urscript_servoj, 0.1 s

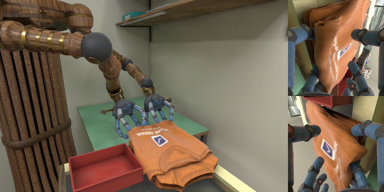R joints -17 85 -125 105 54 -109 28, 516 113 970, 71 -39 -59, 2 85 -53, 90, tips 0 -55 179, 55 0 179, 0 55 179, -55 0 179. L joints 91 65 -120 124 51 -28 -129, 607 243 969, 61 -53 -59, 79 31 53, 90, tips 0 55 178, 55 0 179, 0 -55 179, -55 0 179. Torso joints 451. Base. Camera 970 -569 1377, -48 83 -28, 87 49 -3
servoj([-0.3037, 1.4843, -2.1818, 1.8283, 0.9507, -1.8949, 0.4964]) # right
rq_move(137) # right
set_thumb([0.000, -0.055, 0.179]) # right
set_index([0.055, 0.000, 0.179]) # right
set_middle([0.000, 0.055, 0.179]) # right
set_ring([-0.055, 0.000, 0.179]) # right
servoj([1.5841, 1.1381, -2.0928, 2.1569, 0.8856, -0.4832, -2.2544]) # left
rq_move(138) # left
set_thumb([0.000, 0.055, 0.178]) # left
set_index([0.055, 0.000, 0.179]) # left
set_middle([0.000, -0.055, 0.179]) # left
set_ring([-0.055, 0.000, 0.179]) # left
set_torso([0.451])
set_base([0.000, 0.000, 0.0000])

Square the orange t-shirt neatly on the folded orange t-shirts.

servoj([-0.3031, 1.4854, -2.1819, 1.8317, 0.9509, -1.8989, 0.4983]) # right
set_thumb([0.000, -0.054, 0.178]) # right
set_middle([0.000, 0.054, 0.179]) # right
servoj([1.5814, 1.1399, -2.0901, 2.1565, 0.8882, -0.4832, -2.2537]) # left
set_index([0.056, 0.000, 0.179]) # left
set_middle([0.000, -0.054, 0.179]) # left
set_ring([-0.056, 0.000, 0.179]) # left
